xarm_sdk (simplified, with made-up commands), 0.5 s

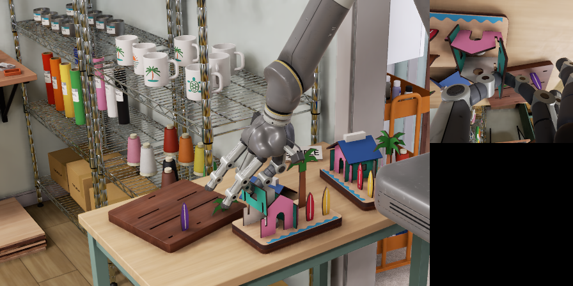R 431 262 143, 28 14 -95, -9 99 11, 0, tips 0 -10 175, 30 95 176, 0 10 177, -30 99 175. Camera -804 1005 837, 82 -43 -38, -48 -88 -4
arm.set_servo_cartesian([430.5, 262.2, 142.7, 173.2, 17.0, -176.7])
arm.set_gripper_position(0)
arm.move_thumb(0.0, -10.0, 174.7)
arm.move_index(30.3, 94.9, 176.4)
arm.move_middle(0.0, 10.3, 177.0)
arm.move_ring(-30.3, 99.1, 175.0)

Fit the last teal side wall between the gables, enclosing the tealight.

arm.set_servo_cartesian([430.0, 262.2, 136.8, 173.1, 17.0, -176.3])
arm.move_thumb(0.0, 12.2, 162.3)
arm.move_index(30.3, 95.7, 175.9)
arm.move_middle(0.0, -25.3, 155.4)
arm.move_ring(-30.3, 99.7, 174.6)
